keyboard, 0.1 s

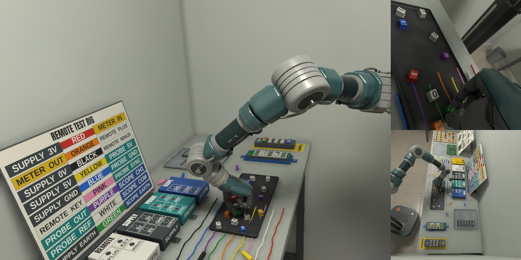R 78 539 814, -1 100 1, 97 0 23, 1, tips 15 35 124, 16 58 125, 6 44 73, -10 40 65, -21 39 59. Base. Camera 561, -3 32 95, 100 10 0

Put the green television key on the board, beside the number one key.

> r1 x1 middle 0 0 -1 little 1 0 -1
